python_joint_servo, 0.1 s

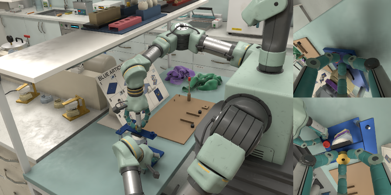R joints 103 4 -104 92 -105 92 -72, 454 57 150, 0 -1 -100, 65 -76 1, 21, tips 0 -17 146, 18 9 146, -15 10 145. L joints 20 36 -27 125 -140 99 119, 384 96 32, 10 -66 -74, -10 74 -67, 9, tips 0 11 145, 12 -7 146, -12 -7 147. Torso joints 447. Base. Camera -81 758 763, 50 -72 -48, -84 -54 -6
right.servo_j([1.798, 0.064, -1.822, 1.610, -1.827, 1.599, -1.257])
right.gripper.move(0.021)
right.move_thumb(0.000, -0.017, 0.146)
right.move_index(0.018, 0.009, 0.146)
right.move_middle(-0.015, 0.010, 0.145)
left.servo_j([0.347, 0.632, -0.479, 2.181, -2.450, 1.729, 2.071])
left.gripper.move(0.009)
left.move_thumb(0.000, 0.011, 0.145)
left.move_index(0.012, -0.007, 0.146)
left.move_middle(-0.012, -0.007, 0.147)
torso.move(0.447)
base.move(0.000, 0.000, 0.000)

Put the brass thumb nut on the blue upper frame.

right.servo_j([1.761, 0.071, -1.774, 1.609, -1.894, 1.665, -0.707])
right.gripper.move(0.006)
right.move_thumb(0.000, -0.006, 0.141)
right.move_index(0.002, 0.002, 0.138)
right.move_middle(-0.002, 0.002, 0.138)
left.servo_j([0.344, 0.629, -0.481, 2.174, -2.452, 1.726, 2.069])
left.gripper.move(0.018)
left.move_thumb(0.000, 0.023, 0.150)
left.move_index(0.012, -0.007, 0.147)
